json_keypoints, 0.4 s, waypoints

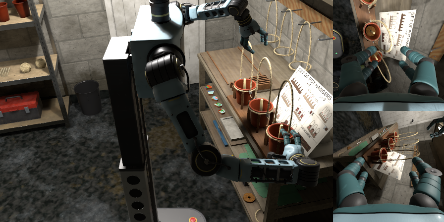R 475 -178 1077, -3 92 -38, 18 38 91, 100, tips 19 -58 131, 19 58 131, -19 58 131, -19 -58 131. L 451 335 1231, 46 11 -88, 86 21 47, 49, tips 18 33 131, 19 -33 131, -19 -33 131, -19 33 131. Base. Camera 148 -1108 1931, -7 81 -59, 100 4 -7
{"right": {"points": [478.8, -288.5, 1123.0, 464.8, -200.5, 1022.7, 486.0, -154.8, 1131.4], "thumb": [18.7, -58.2, 130.9], "index": [18.6, 57.7, 131.1], "middle": [-18.6, 58.3, 131.0], "ring": [-18.6, -58.4, 131.1]}, "left": {"points": [396.5, 321.8, 1336.8, 481.1, 342.2, 1247.3, 421.9, 328.0, 1214.7], "thumb": [18.4, 32.5, 131.3], "index": [18.6, -32.7, 130.9], "middle": [-18.6, -32.9, 131.0], "ring": [-18.6, 32.8, 131.1]}, "base": [0.0, 0.0, 0.000]}

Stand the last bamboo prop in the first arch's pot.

{"done": true}
